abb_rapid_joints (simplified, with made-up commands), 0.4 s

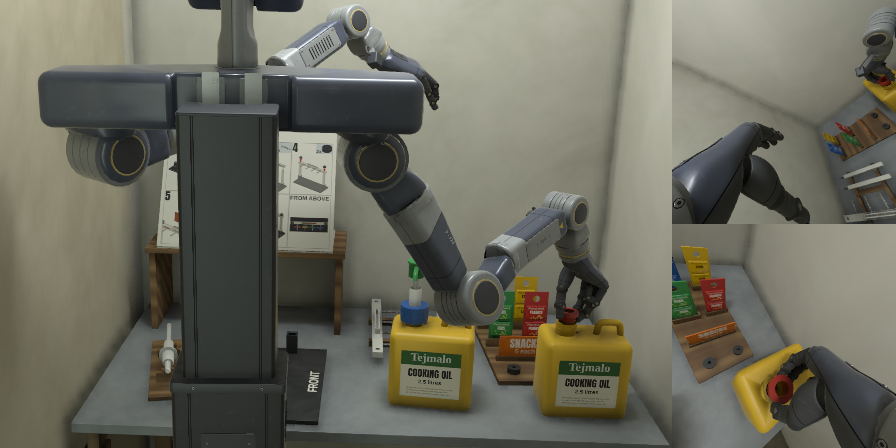R joints 84 38 -35 75 18 -84 14, 330 -636 210, -7 23 -97, 45 -86 -24, 30, tips 14 25 124, 24 71 125, 6 68 125, -10 42 59, -21 41 53. L joints -43 101 -13 15 26 -67 -40, 560 -319 582, 36 -10 -93, -14 98 -16, 96, tips 15 12 123, 21 -106 124, 4 -106 125, -13 -107 122, -28 -104 102. Torso joints 697. Base. Camera -1290 -114 859, 96 -3 -28, -2 -100 2
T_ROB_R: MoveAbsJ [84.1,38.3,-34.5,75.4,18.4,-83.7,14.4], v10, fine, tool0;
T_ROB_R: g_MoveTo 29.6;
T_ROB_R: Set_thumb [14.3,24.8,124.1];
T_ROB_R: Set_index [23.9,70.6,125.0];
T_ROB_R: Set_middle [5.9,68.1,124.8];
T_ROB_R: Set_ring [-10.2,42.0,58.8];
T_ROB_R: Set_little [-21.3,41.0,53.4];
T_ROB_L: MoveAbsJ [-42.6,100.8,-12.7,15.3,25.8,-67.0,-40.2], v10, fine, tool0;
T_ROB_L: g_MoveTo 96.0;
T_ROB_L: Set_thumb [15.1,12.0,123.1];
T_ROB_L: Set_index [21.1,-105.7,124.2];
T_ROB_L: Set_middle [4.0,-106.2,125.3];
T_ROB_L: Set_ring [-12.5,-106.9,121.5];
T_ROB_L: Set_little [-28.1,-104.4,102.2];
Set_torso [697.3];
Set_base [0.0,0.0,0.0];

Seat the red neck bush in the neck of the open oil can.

T_ROB_R: MoveAbsJ [83.8,40.4,-33.0,75.8,20.9,-87.4,14.3], v50, fine, tool0;
T_ROB_R: g_MoveTo 14.4;
T_ROB_R: Set_thumb [14.8,30.2,123.2];
T_ROB_R: Set_index [23.6,66.5,124.4];
T_ROB_R: Set_middle [5.9,67.6,124.7];
T_ROB_R: Set_ring [-10.3,42.1,58.5];
T_ROB_R: Set_little [-21.1,40.2,54.0];
T_ROB_L: MoveAbsJ [-42.5,100.7,-12.7,15.5,25.8,-67.1,-40.2], v10, fine, tool0;
